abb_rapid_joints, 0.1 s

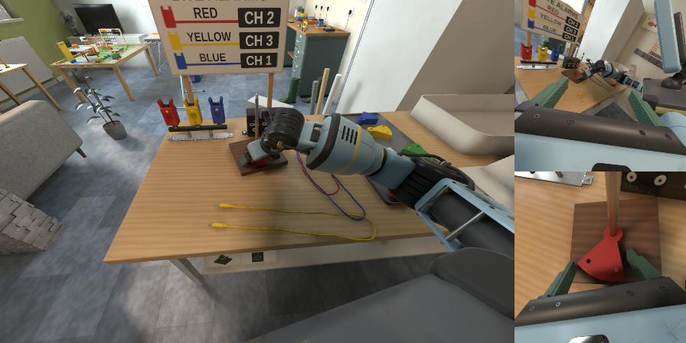R joints 99 34 -65 101 -131 77 42, 640 -132 40, 55 19 -81, 31 -95 -1, 91. L joints 30 52 59 134 -46 74 -4, 318 323 328, 46 -88 -7, -85 -46 23, 110. Torso joints 319. Base. Head -15 46. Camera 220 -21 420, 67 -18 -72, -26 -97 0
T_ROB_R: MoveAbsJ [98.8,34.1,-64.9,100.5,-131.3,76.6,41.8], vmax, fine, tool0;
T_ROB_R: g_MoveTo 91.2;
T_ROB_L: MoveAbsJ [29.9,52.2,59.4,133.9,-46.2,73.9,-4.1], vmax, fine, tool0;
T_ROB_L: g_MoveTo 110.0;
Set_torso [319.1];
Set_base [0.0,0.0,0.0];
Set_head [-15.1,46.0];

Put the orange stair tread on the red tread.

T_ROB_R: MoveAbsJ [100.2,38.3,-64.4,106.9,-128.2,78.7,42.8], vmax, fine, tool0;
T_ROB_L: MoveAbsJ [29.9,52.4,59.4,133.9,-46.1,73.8,-4.0], vmax, fine, tool0;
Set_torso [318.3];
Set_base [0.0,-0.1,0.0];
Set_head [-15.3,46.0];
